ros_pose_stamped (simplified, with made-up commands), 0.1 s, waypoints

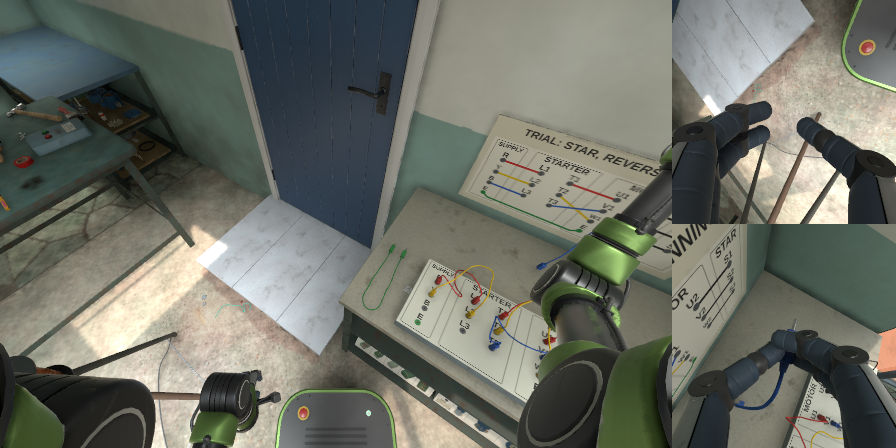R 476 -758 1186, -30 -61 -73, -95 10 31, 0, tips 0 -8 145, 12 -1 142, -12 13 147. L 193 220 752, 43 7 -90, -89 -16 -44, 21, tips 0 20 145, 12 -19 147, -12 -19 147. Base. Head 0 53. Camera 106 -2 1607, 60 0 -80, 0 -100 0
right_pose: {position: {x: 0.4764, y: -0.7583, z: 1.1864}, orientation: {x: 0.661, y: -0.654, z: 0.117, w: 0.348}}
right_gripper: {position: 0.0000}
right_thumb: {thumb_x: 0.0000, thumb_y: -0.0081, thumb_z: 0.1445}
right_index: {index_x: 0.0115, index_y: -0.0013, index_z: 0.1422}
right_middle: {middle_x: -0.0115, middle_y: 0.0132, middle_z: 0.1472}
left_pose: {position: {x: 0.1926, y: 0.2199, z: 0.7519}, orientation: {x: -0.746, y: 0.627, z: -0.147, w: 0.169}}
left_gripper: {position: 0.0213}
left_thumb: {thumb_x: 0.0000, thumb_y: 0.0196, thumb_z: 0.1450}
left_index: {index_x: 0.0115, index_y: -0.0186, index_z: 0.1470}
left_middle: {middle_x: -0.0115, middle_y: -0.0190, middle_z: 0.1468}
base: {forward: 0.0000, left: 0.0000, turn_left: 0.000}
head: {pan: 0.000, tilt: 0.921}

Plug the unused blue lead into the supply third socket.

right_pose: {position: {x: 0.4770, y: -0.7582, z: 1.1862}, orientation: {x: 0.665, y: -0.651, z: 0.114, w: 0.348}}
right_thumb: {thumb_x: 0.0000, thumb_y: 0.0009, thumb_z: 0.1411}
right_index: {index_x: 0.0115, index_y: -0.0025, index_z: 0.1413}
right_middle: {middle_x: -0.0115, middle_y: -0.0069, middle_z: 0.1383}
left_pose: {position: {x: 0.1926, y: 0.2199, z: 0.7518}, orientation: {x: -0.743, y: 0.632, z: -0.146, w: 0.167}}
left_gripper: {position: 0.0212}
left_thumb: {thumb_x: 0.0000, thumb_y: 0.0197, thumb_z: 0.1449}
left_index: {index_x: 0.0115, index_y: -0.0185, index_z: 0.1470}
left_middle: {middle_x: -0.0115, middle_y: -0.0199, middle_z: 0.1469}
base: {forward: -0.0002, left: -0.0004, turn_left: 0.000}
head: {pan: -0.004, tilt: 0.922}
